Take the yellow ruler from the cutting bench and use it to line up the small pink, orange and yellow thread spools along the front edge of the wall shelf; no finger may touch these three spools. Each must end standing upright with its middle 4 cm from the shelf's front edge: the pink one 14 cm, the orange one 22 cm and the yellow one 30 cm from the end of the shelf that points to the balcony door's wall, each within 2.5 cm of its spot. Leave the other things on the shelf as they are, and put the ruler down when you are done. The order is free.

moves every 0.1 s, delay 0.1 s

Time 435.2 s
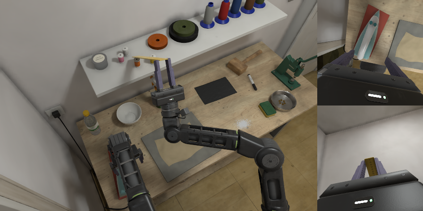C556 R500643394485427567590517539033e593693327 L461758339500600500588500547110e495684261

R504499490
R503493495
R501487500
R498481506499499501500
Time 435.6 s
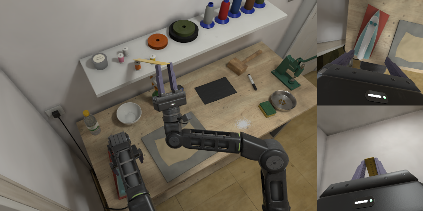C556 R501642390485427567590517539033e594691325 L461758339500600500588500547110e495684261

R495477514498497502500
R491483527496493505500
R487492539495491507500
R485497540495491507500
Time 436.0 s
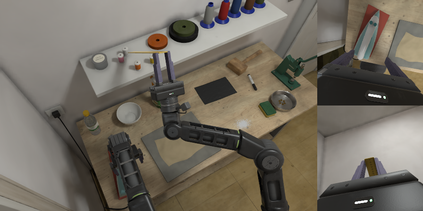C556 R499634397485429569587523543033e590693327 L461758339500600500588500547110e495684261

R487499533495492506500
R491500523496494505500
R495500515498496503500
R498500507499498501500
